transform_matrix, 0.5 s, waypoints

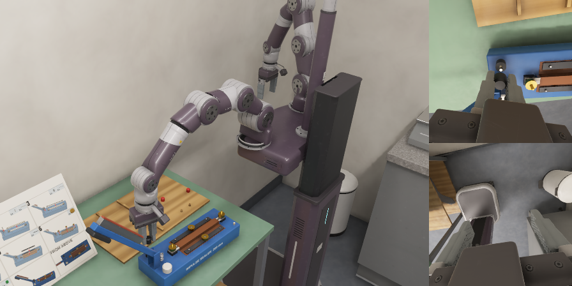R 304 -279 252, 0 0 -100, 0 -100 0, 94. L 101 688 137, 0 -1 -100, -32 -95 1, 21. Base. Camera -689 1410 1127, 52 -68 -51, -78 -63 5
right matrix: 1.000 0.000 -0.002 0.304 0.000 -1.000 0.000 -0.279 -0.002 0.000 -1.000 0.252; gripper: 0.094
left matrix: 0.946 -0.325 -0.004 0.101 -0.325 -0.946 -0.006 0.688 -0.002 0.007 -1.000 0.137; gripper: 0.021
base: 0.000 0.000 0.000

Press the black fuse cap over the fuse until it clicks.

right matrix: 1.000 0.000 -0.001 0.304 0.000 -1.000 0.000 -0.278 -0.001 0.000 -1.000 0.253
left matrix: 0.946 -0.325 -0.004 0.102 -0.325 -0.946 -0.006 0.688 -0.001 0.007 -1.000 0.117; gripper: 0.000
